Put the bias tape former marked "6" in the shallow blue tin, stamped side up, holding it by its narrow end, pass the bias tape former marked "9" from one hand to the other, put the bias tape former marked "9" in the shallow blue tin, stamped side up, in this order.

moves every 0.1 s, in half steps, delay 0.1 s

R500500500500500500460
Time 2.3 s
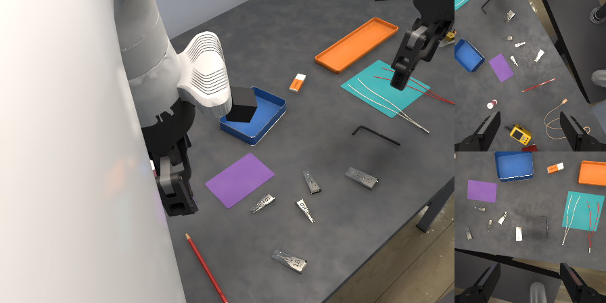C551 R564602367495600501568503573085e634513324 L479594315507599509514508401085e489512231

R492506494503502503460
R482514484506504507460
R468524471511508510500
R456534464516510514500
R453536460518510516460
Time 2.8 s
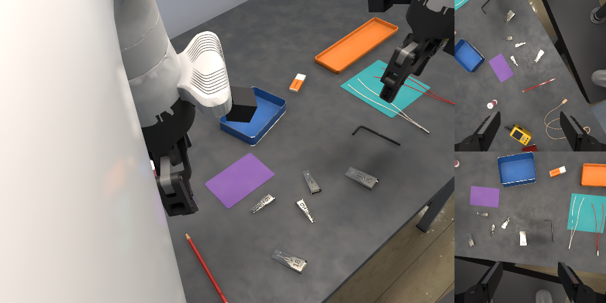C551 R559607363489599507571503570074e634512321 L479594315507599509514508401085e489512231

R461532467518510514460
R463530470518510514468
R465530470516508513500
R470526471513508511500e495500489
R473524476513508509500e491500490
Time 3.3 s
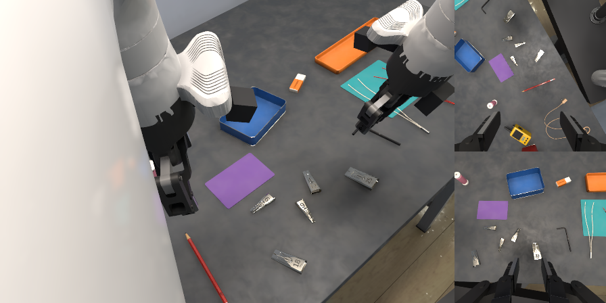C551 R547616354479595524578502563022e635512316 L479594315507599509514508401085e489512231

R474522478513506509500
R476524477513506509500
R476524479510506508500
R476526479510506508500e473502501
R479524481512506507500e470502495
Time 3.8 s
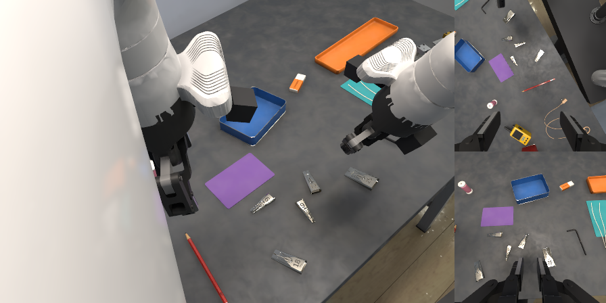C551 R541622348474590534581501559021e632512316 L479594315507599509514508401085e489512231

R481524480512506507500e468504496
R479524483510506508500e462504497
R479526483510506506500e459506494
R479526483512506505500e453508487
R481530480512506505500e450510482
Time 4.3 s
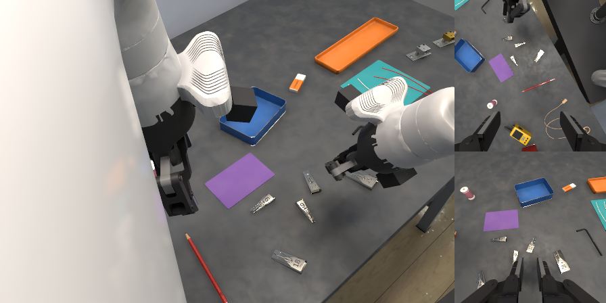C551 R535630343471584545585501553021e619514314 L479594315507599509514508401085e489512231

R481532482512506507500e447512476
R480530485512506507500e445514471
R481530482512506507500e444516465
R481536482514508507500e439522454
R483542484514508507500e431528439
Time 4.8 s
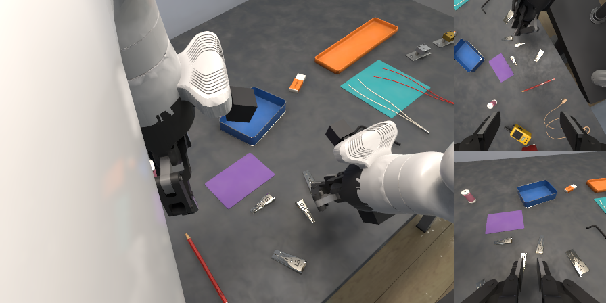C551 R530638338469578555588501548021e607516308 L479594315507599509514508401085e489512231

R483544484514506507500e435534430
R489540488512506505500e448532435
R492534494507504504500e461526454
R498522499
R500512498502500500500
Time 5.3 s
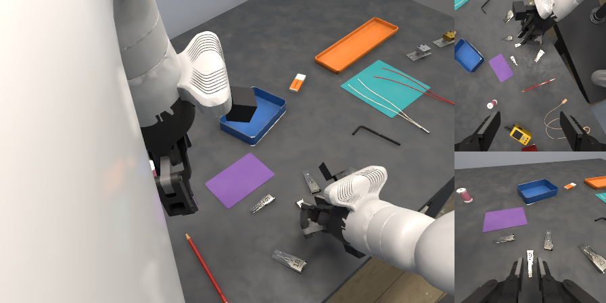C551 R526648335469570564590500543021e592524293 L479594315507599509514508401085e489512231

R500504500
R500504500
hold
hold
hold
R502508500
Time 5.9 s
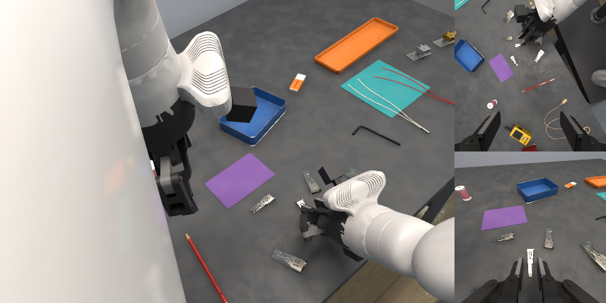C551 R526650335469570564590500543021e590526291 L479594315507599509514508401085e489512231

R501516498
R501522498
R500522500
R502522500
R500518500
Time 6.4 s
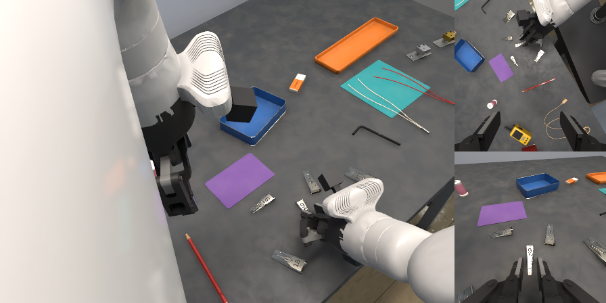C551 R527655335469570564590500543021e585528289 L479594315507599509514508401085e489512231

R500510500
R500506500
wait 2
R500504500500500500490
R500502500500500500490
R500502500500500500490
hold
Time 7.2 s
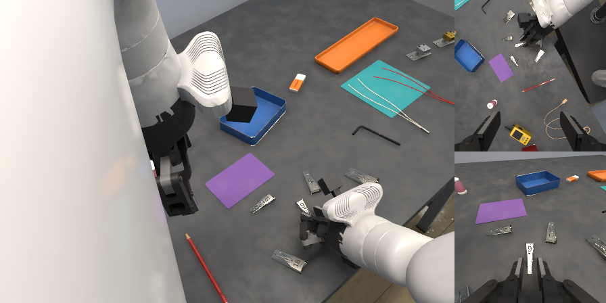C551 R527656335469570565590500543021e584529288 L479594315507599509514508401085e489512231

hold
R500502500498500499494
R500502500500500498494
R500502500500500500494
R500502500500500500497
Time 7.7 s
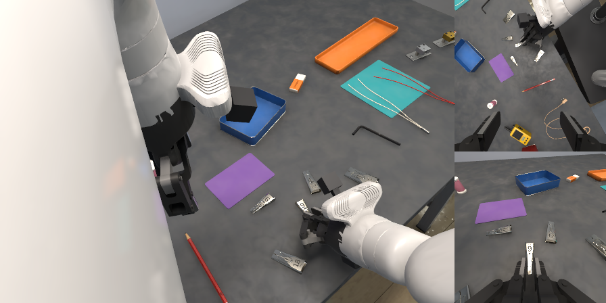C551 R527656335469570565590500543011e584529288 L479594315507599509514508401085e489512231

hold
hold
hold
hold
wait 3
R500492502
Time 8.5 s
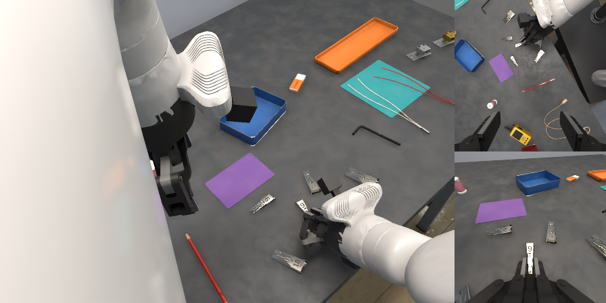C551 R527656335469570565590500543009e585529288 L479594315507599509514508401085e489512231

R499478504
R495460512500504500500
R489448523500508500500
R483442548500514500500
R477442570500518500500
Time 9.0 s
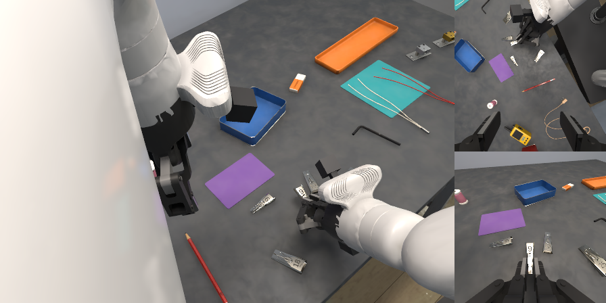C551 R524645341473570566593500538009e590525295 L479594315507599509514508401085e489512231

R473452581500520500500
R470464586500522500500
R469476590500522500500
R468482593500520500500
R468486593500518502500
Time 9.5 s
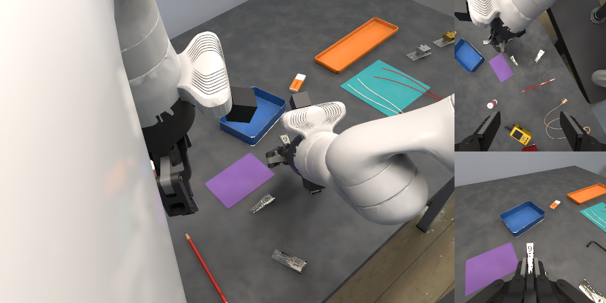C551 R517636362486570570598499521009e587526303 L479594315507599509514508401085e489512231

R468492595500520502500
R470498592500520500500
R468504593500520500500
R470510592500520502500
R469516590502518501500
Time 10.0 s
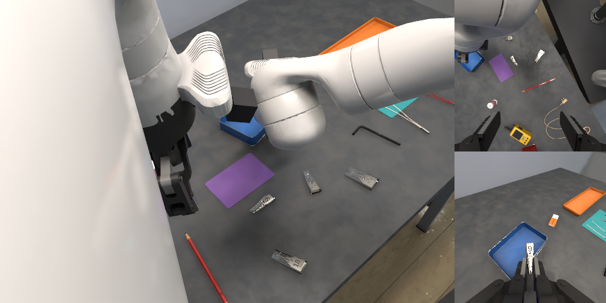C551 R508635388499570571600500501009e574534313 L479594315507599510514508401085e489512231

R472522577502516500500
R478526561500514500500
R486526541500510502500
R492524525500506502500
R494518510
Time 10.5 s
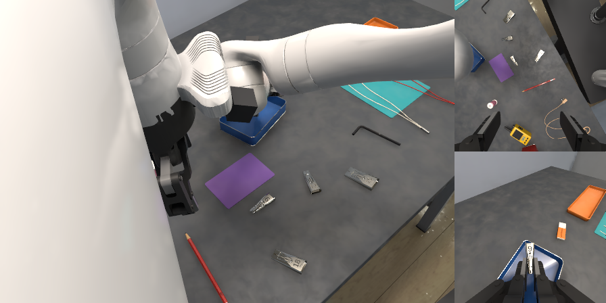C551 R503642405509570571599500488009e561547324 L479594315507599509514508401085e489512231

R499508504
hold
hold
hold
hold
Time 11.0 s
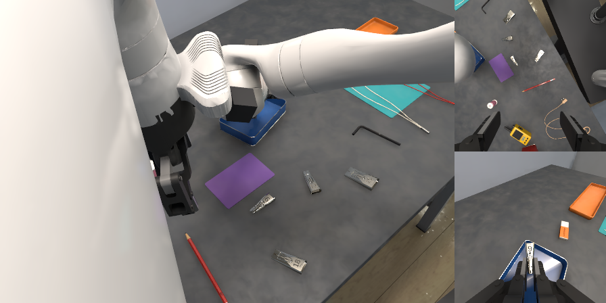C551 R502644406509570571599500487009e559549325 L479594315507599509514508401085e489512231

R500512500
R500526500
R500538500
R500536498
R500534498
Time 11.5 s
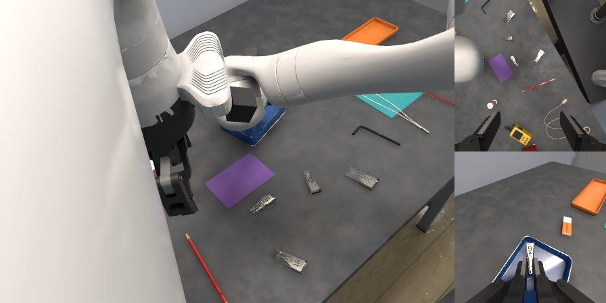C551 R502649406509570571599500487009e558551325 L479594315507599509514508401085e489512231

R500530500
R500520502
R500512500
R500508500
R500504500
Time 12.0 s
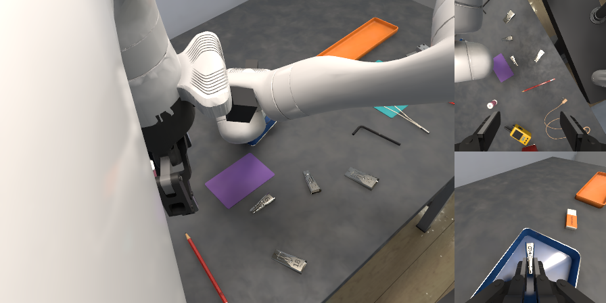C551 R502656406509570571599500487009e555555324 L479594315507599509514508401085e489512231

hold
hold
R500500500500500498510
hold
hold
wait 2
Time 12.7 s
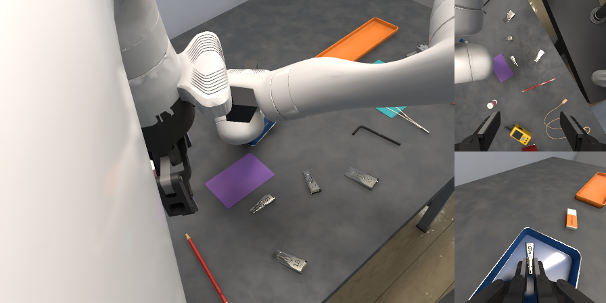C551 R502656406509570571599499487009e555555325 L479594315507599509514508401085e489512231

R500498500
hold
hold
hold
R500488500
R501474498 L500502502500500500460
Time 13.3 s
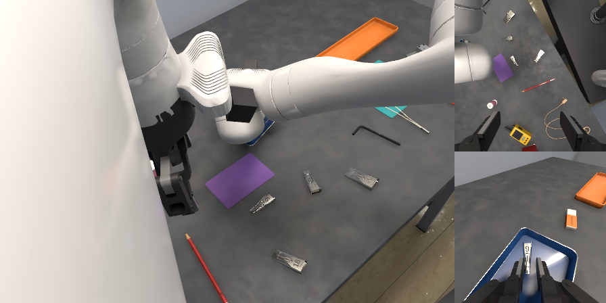C551 R502655406510570571599499487019e555555325 L479594315507599509514508401085e489512231

R502456493500492502500 L506510507501496496460
R507448486498484500513 L512522514499492490460
R512448482496474499500 L518534522500488485500
R513458478494466500500 L524544531501484481500
R515468478494464500500 L530552536505482478460
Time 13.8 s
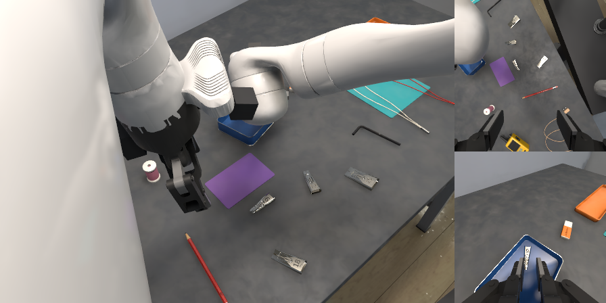C551 R504643403499571570600499503019e564544323 L483600319515598510522507403071e486513234

R513472476494462500500 L530558538506480476460
R515478478494462500500 L530560538508478473500
R514480476494464500500 L528562536508478473500
R516482473496464499500 L527564534508480475500
R515482471496462499500 L530564536510480475500
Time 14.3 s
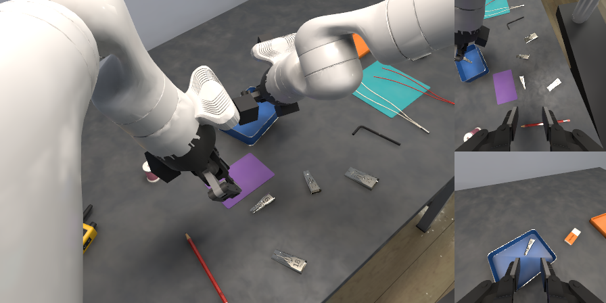C551 R508636396476575562593500537032e583529324 L491616330534592519542504409031e479515241

R518486473495462497500 L529566534512478474500
R516486473495462497500 L524570531514478476500
R515490471495464497500e567478535 L521570526514478476500
R515490471496464499500e569482544 L518570522515480478500
R516492473496466499500e566488547 L512562515514482482500
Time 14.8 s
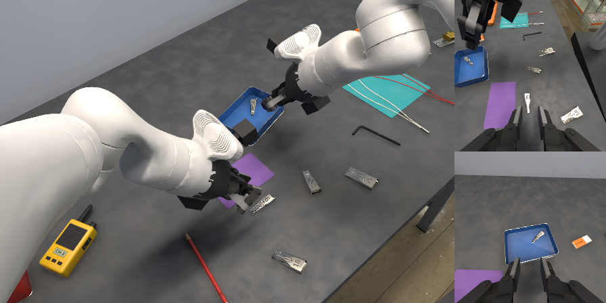C551 R512633388458578547574499567032e601521329 L498636338549579536559501419024e466520249

R514494476496468499500e560494549 L509552510511486485500
R514496476496470499500e556498552 L503540505510490489500
R513496478498472499500e555502552 L500530502507494494500
R513498478498472499500 L500522500503496497500
R511500479498472499500 L500516502
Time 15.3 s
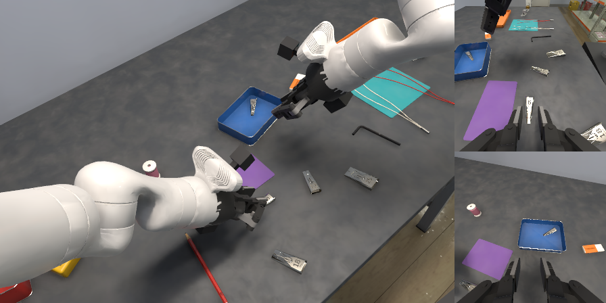C551 R517631381447579531549499587032e620519343 L500648340553571547567500426024e446531253

R513500478498472499500 L502510501
R513500476498470499500 L500506500
R513502476496468499500
R514502474496466499500
R516500473498464499500
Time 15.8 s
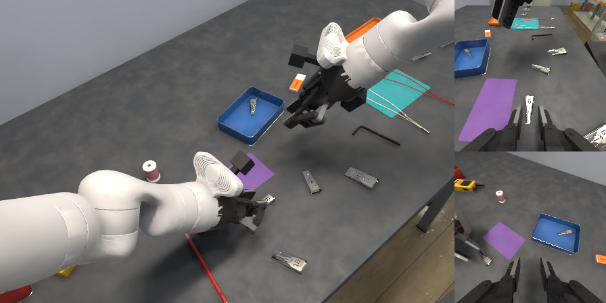C551 R521630373441580513521499598032e633523357 L500650340553570548567500426024e444533254

R517500471498464500500
R517500471498462500500
R517502469498462499500
R515500469496462501500
R515502469496462501500
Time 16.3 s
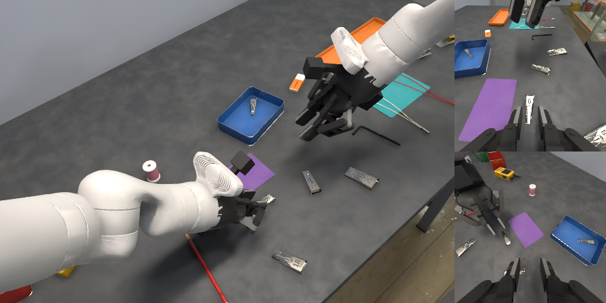C551 R525630365440580495489498599032e644533373 L500650340553570548567500426024e444533254

R517502471498462500500
R517502469498462500500e514576571
R516502475496468499500
R513504478496472499500
R509502479498478499500
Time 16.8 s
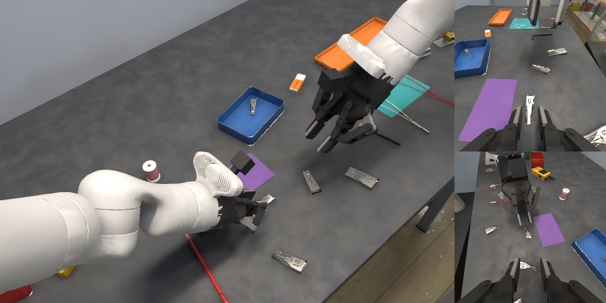C551 R530630357445579473454499589032e650553393 L500650340553570548567500426024e444533254

R505502486498484500500
R502500493498490500500
R502502500
R501500498 L500500500
hold
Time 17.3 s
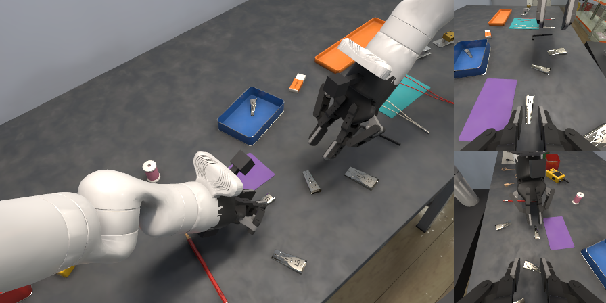C551 R531630355448579468447500585032e650557396 L500650340553570548567500426024e444533254

hold
hold
L499508502500502500500
L497518503500506500500
L497524503500506500500
L500524502500506500500
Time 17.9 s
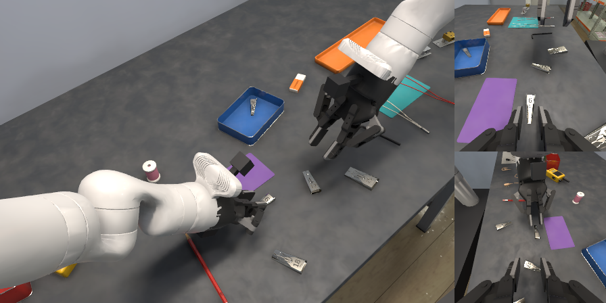C551 R531630355448579468447500585032e650557396 L499652341554570546565500424024e441536257

L502520501
L500516500
L500510500
L498506500
L500506500
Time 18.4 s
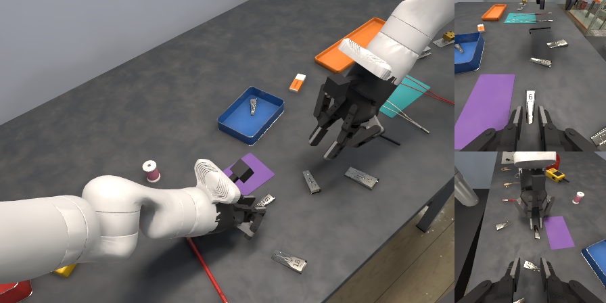C551 R531630355448579468447500585032e650557396 L500656341555570545563500423025e438539259

hold
hold
L500504500500500500490
L500502500500500500490
L500502500500500500490
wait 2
L500502500500500500492
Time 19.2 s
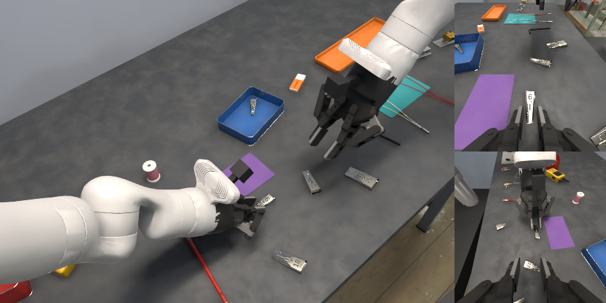C551 R531630355448579468447500585032e650557396 L500656341555570545563500422016e438539259

hold
hold
L498492500
L500478500
L504456501500502500500
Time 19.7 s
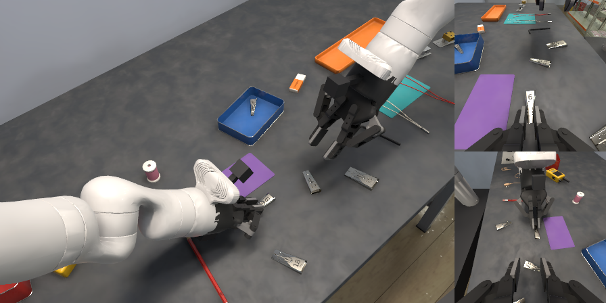C551 R531630355448579468447500585032e650557396 L499656341556570545563500422011e438539258

L509442502500506500500
L517426504500508502500
L532418502500510500500
L545428505500512500500
L548452509498510500500
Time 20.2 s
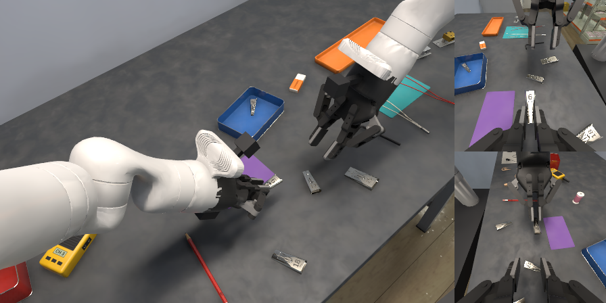C551 R531630355448579468447500585032e650557396 L504638342557570542559501419011e453527252

L542474510500508500500
L532488511500506498500
L518496508
R500500500 L512500505502502500500
hold
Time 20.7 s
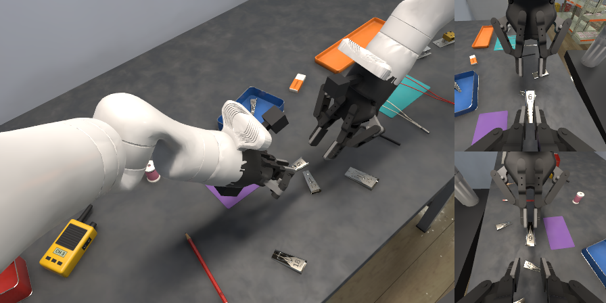C551 R531630355448579468447500585032e650557396 L513631344560570538553500415011e460524254

hold
hold
R490502494
R481502488
R473504482
